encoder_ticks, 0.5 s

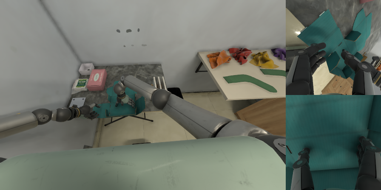R joints 52 -16 -60 36 -75 -52 -145, 509 121 17, 0 0 -100, -2 -100 0, 126, tips 0 -75 145, 23 74 146, 0 74 147, -23 74 147. L joints 63 82 -107 116 -15 -11 -112, 447 323 82, 45 -36 -82, 63 -52 58, 41, tips 0 30 145, 23 -28 146, 0 -28 147, -23 -28 147. Torso joints 780. Camera 122 -2 753, 54 -4 -84, -8 -100 0
2645,1867,1365,2456,1193,1461,402,126,0,-75,145,23,74,146,0,74,147,-23,74,147,2768,2982,825,3369,1872,1928,773,41,0,30,145,23,-28,146,0,-28,147,-23,-28,147,780

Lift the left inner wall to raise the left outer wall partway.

2632,1874,1358,2457,1211,1469,392,116,0,-64,149,23,68,149,0,68,149,-23,61,150,2683,3011,786,3456,2026,1761,831,41,0,29,144,23,-28,147,0,-28,147,-23,-29,146,779
